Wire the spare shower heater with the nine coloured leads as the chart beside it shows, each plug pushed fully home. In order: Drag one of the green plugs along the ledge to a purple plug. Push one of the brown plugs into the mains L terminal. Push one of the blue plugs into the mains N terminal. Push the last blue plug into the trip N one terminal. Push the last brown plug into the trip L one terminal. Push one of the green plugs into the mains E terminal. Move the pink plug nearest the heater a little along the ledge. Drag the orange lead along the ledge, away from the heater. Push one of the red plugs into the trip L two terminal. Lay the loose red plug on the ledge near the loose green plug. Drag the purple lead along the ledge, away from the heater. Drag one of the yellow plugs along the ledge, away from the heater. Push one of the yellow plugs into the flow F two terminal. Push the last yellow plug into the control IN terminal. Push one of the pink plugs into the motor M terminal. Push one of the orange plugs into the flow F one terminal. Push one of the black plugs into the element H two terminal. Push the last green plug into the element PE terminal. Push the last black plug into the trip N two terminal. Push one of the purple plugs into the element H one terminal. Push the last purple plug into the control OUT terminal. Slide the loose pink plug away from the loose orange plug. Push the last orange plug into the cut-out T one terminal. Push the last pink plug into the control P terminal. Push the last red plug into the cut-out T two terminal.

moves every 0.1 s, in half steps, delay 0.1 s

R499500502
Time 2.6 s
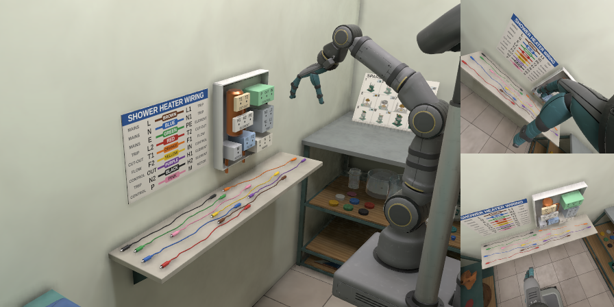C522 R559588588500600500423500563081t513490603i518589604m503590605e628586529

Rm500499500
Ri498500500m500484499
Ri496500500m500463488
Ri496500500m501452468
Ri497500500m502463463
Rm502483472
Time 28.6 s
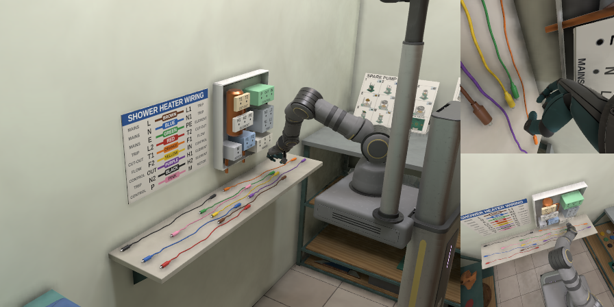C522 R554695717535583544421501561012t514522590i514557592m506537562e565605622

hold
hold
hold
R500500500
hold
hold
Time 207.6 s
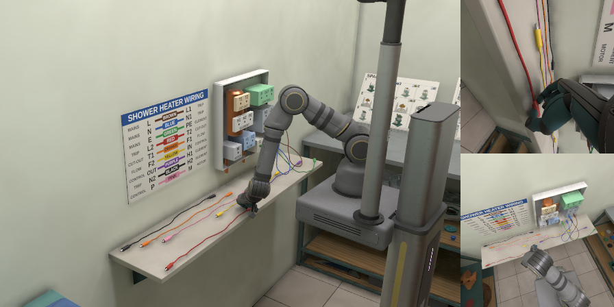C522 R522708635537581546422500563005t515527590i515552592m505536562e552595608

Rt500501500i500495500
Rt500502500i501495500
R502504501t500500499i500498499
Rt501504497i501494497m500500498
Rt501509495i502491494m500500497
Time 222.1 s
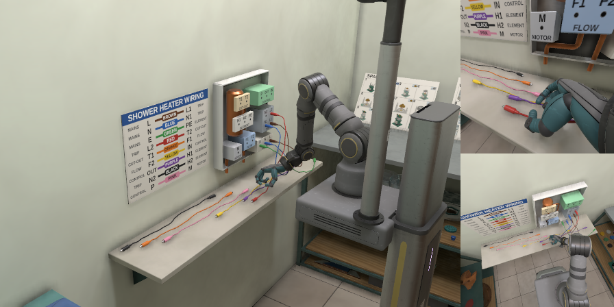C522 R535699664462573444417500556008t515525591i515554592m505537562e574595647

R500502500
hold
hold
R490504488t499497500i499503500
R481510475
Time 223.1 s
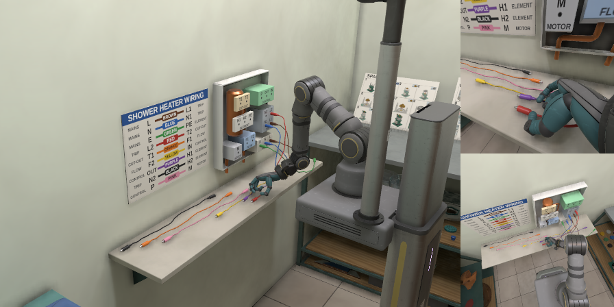C522 R528705655461573444418500557012t514522591i514557592m505537562e571597646

R487526482
R494520490
R497514496
R500508500i500500499
hold
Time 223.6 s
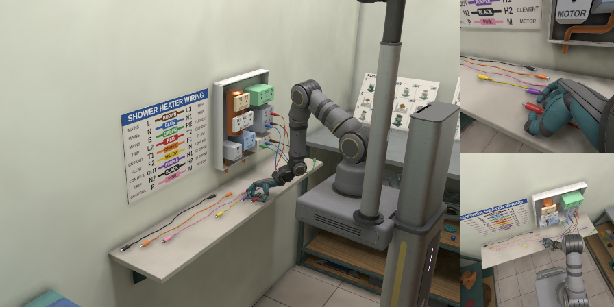C522 R526708652460573445419500558012t514522590i515557592m505537562e569600647

hold
hold
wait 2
Rt499500500
Rt499505500i500496500
Rt500505500
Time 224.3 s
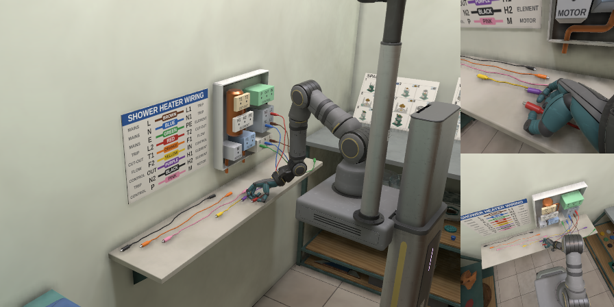C522 R526709652460573445419500558012t515522590i515556591m505537562e569600647

hold
Ri500496500
Rt499499500i500496500
Rt499496500i500496501
Ri500496500
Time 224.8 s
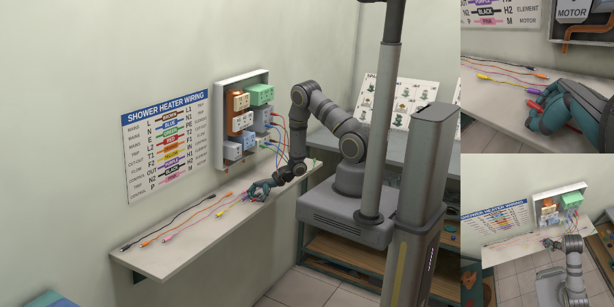C522 R526709652460573445419500558006t515525590i515551591m505537562e569601647

Ri500496500
Ri500495500
hold
Ri500495500
Rt499502500i500498499
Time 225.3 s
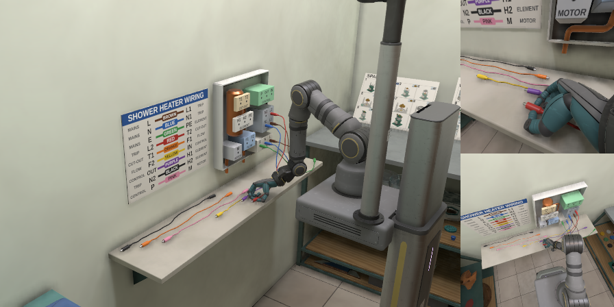C522 R526709653460573445419500558006t515523590i516546592m505537562e569600647

Rt500507498i501495496m500500498
Rt501512496i502492494m500500497
Rt500512495i502490493
Rt500512495i502489494m500500497
Rt500508497i502492496
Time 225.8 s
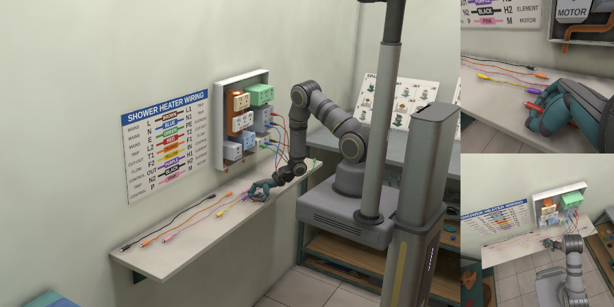C522 R526709652460573445419500558003t515526590i516545591m505537559e569601647

Ri501491495m500500497
Rt500509496i501490494
Rt501510495i500488492m500500498
Rt501511495m500500498
Rt501510495m500500498
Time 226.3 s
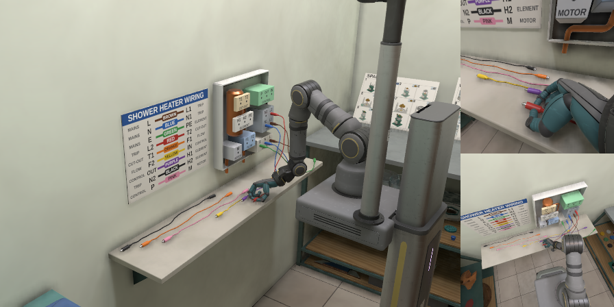C522 R526709652460573445419500558002t515526590i516545592m505537556e569600647

Ri502489493m500500498
Rt501511495m500500498
R500492500
R500476500t501509496i502490493
R504454497497502501500t501505498i501493496m500501499
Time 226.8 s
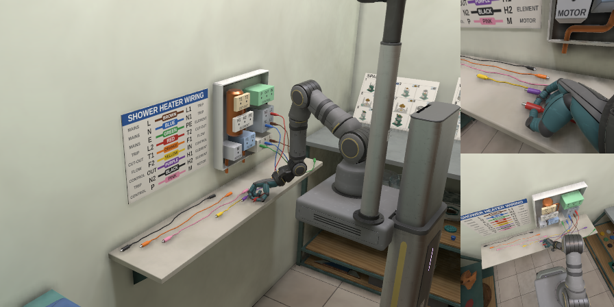C522 R526708652460573445419500558002t515526590i516545592m505537553e569600646

R508432493492504503500t501504498i501494496
R519410494489508504500
R535392497486510506500
R552382508486516506500i500493496
R567382518487520509500t501506497i501492495
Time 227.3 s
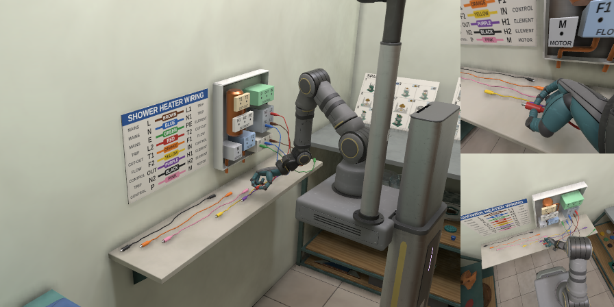C522 R530690652455569443422501563003t515526590i516546592m505538553e577586640

R581390531489524508500t501507497i501491494
R589398542491526509500t501508496i501490493
R596408554494528508500t501510495i499488492
R598416564496530507500t502511495i500487491
R598424573497532505500
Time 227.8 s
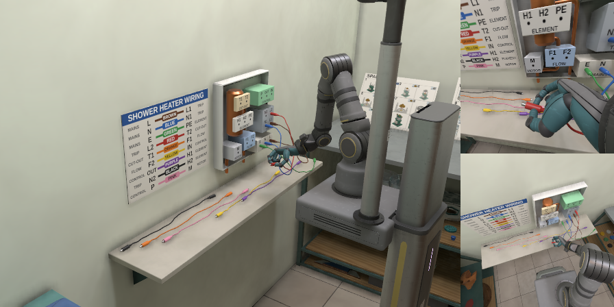C522 R547670660442563449435501576003t515526590i516545592m505538553e592573631

R597432579500534504500i502488492
R597440588501536503500
R593450595502538501500
R589458604502540501500t501509496i502490494
R583468611503544499500t501508496i502491494
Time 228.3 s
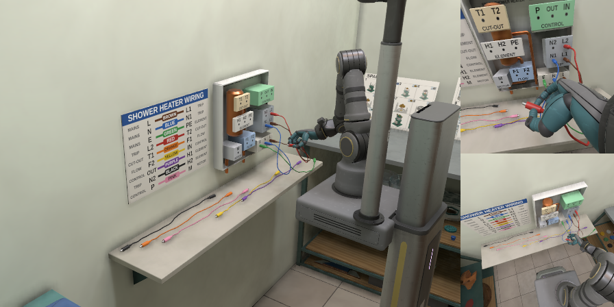C522 R565659678430562465455499589003t516526590i516545592m505538553e601570626

R576478616504546497500t501507497i502492495
R568488619504548496500t501508496i502490494
R561500624503548495500t501509496i502489493
R550510628501550494500t501511495i503488492
R540524631501550494500
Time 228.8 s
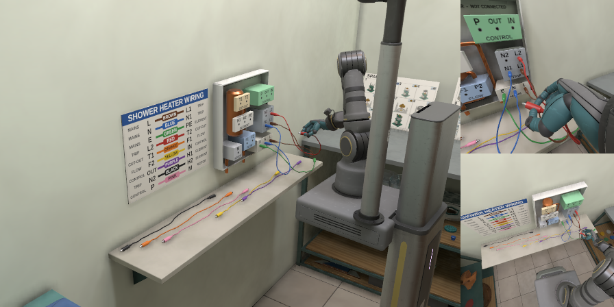C522 R579657702424564489485499599003t516526590i516545592m505538553e601572632

R529534631500550491500
R515548628500550491500
R502558626497550492500
R490570620497550492500
R481578615496548494500e447568561
